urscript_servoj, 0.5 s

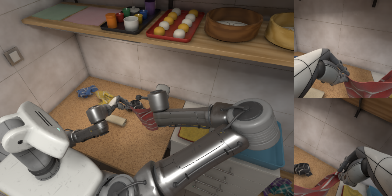R joints 112 71 -116 139 30 -55 120, 594 -122 1147, 26 21 -94, 96 4 27, 0, tips 18 47 133, 25 60 135, 6 57 134, -11 46 60. L joints 29 21 -46 136 -11 -96 101, 566 46 1051, 47 -55 -69, -84 -52 -15, 0, tips 17 -45 135, 27 -55 136, 5 -51 135, -11 -46 60. Torso joints 749. Base. Camera -28 -374 1806, 64 33 -69, 41 -91 -5
servoj([1.9545, 1.2371, -2.0201, 2.4258, 0.5155, -0.9598, 2.0958]) # right
rq_move(255) # right
set_thumb([0.018, 0.047, 0.133]) # right
set_index([0.025, 0.060, 0.135]) # right
set_middle([0.006, 0.057, 0.134]) # right
set_ring([-0.011, 0.046, 0.060]) # right
servoj([0.5070, 0.3732, -0.7991, 2.3676, -0.1967, -1.6748, 1.7696]) # left
rq_move(255) # left
set_thumb([0.017, -0.045, 0.135]) # left
set_index([0.027, -0.055, 0.136]) # left
set_middle([0.005, -0.051, 0.135]) # left
set_ring([-0.011, -0.046, 0.060]) # left
set_torso([0.749])
set_base([0.000, 0.000, 0.0000])

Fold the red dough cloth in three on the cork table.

servoj([1.6788, 1.3371, -1.9282, 2.4023, 0.2292, -0.7851, 2.3158]) # right
set_thumb([0.019, 0.059, 0.128]) # right
set_index([0.024, 0.054, 0.133]) # right
set_middle([0.006, 0.052, 0.131]) # right
set_ring([-0.011, 0.046, 0.061]) # right
servoj([0.6561, 0.4738, -0.7491, 2.4163, 0.0661, -1.7557, 1.5959]) # left
set_thumb([0.020, -0.065, 0.127]) # left
set_index([0.023, -0.043, 0.131]) # left
set_middle([0.005, -0.043, 0.131]) # left
set_ring([-0.011, -0.045, 0.061]) # left
set_base([0.000, 0.000, -0.0001])
